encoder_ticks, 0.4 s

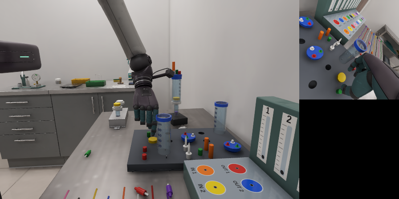R joints -35 66 3 88 128 -52 -31, 495 182 66, 0 -1 -100, 34 -94 1, 24, tips 15 19 124, 15 74 125, 6 43 74, -10 40 66, -21 39 60. Torso joints 882. Base. Camera 594 -337 290, -19 95 -23, 98 19 -3
1654,2803,2082,3045,3503,1455,1691,24,15,19,124,15,74,125,6,43,74,-10,40,66,-21,39,60,882,0,0,2048

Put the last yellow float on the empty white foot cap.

1675,2873,2093,2960,3561,1408,1723,24,15,20,124,15,74,125,6,43,74,-10,40,65,-21,39,60,882,0,0,2048
